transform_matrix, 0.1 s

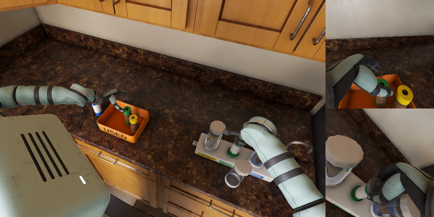R 554 -307 144, -3 0 -100, 100 -2 -3, 37, tips 13 12 104, 17 61 105, 3 61 105. L 498 186 140, 14 -70 -70, -98 -20 1, 56, tips 12 -4 104, 17 -73 105, 3 -74 105. Base. Camera 78 -210 777, 57 29 -77, 46 -89 1
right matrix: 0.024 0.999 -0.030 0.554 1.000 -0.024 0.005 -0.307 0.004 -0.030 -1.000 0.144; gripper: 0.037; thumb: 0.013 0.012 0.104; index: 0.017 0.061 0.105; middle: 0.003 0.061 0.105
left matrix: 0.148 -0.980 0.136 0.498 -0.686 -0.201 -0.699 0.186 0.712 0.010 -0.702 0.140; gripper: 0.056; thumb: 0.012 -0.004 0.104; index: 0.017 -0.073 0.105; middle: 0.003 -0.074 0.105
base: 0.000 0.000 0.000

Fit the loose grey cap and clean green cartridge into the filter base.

right matrix: 0.024 0.999 -0.029 0.554 1.000 -0.024 0.005 -0.307 0.004 -0.029 -1.000 0.144; gripper: 0.021; thumb: 0.014 0.035 0.099; index: 0.017 0.047 0.101; middle: 0.004 0.054 0.103
left thumb: 0.012 -0.005 0.104
